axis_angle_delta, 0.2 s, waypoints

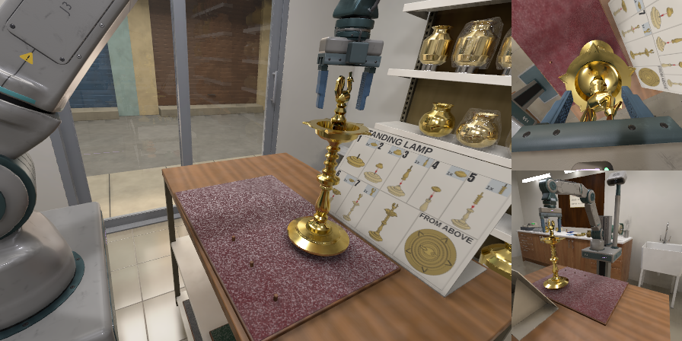R 641 -10 372, 0 -1 -100, 89 -45 0, 78. Camera 198 -387 447, 49 77 -40, 85 -52 6

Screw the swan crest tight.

position: 0.0 0.0 -0.1; rotation: 0.01 0.01 1.00 32.2
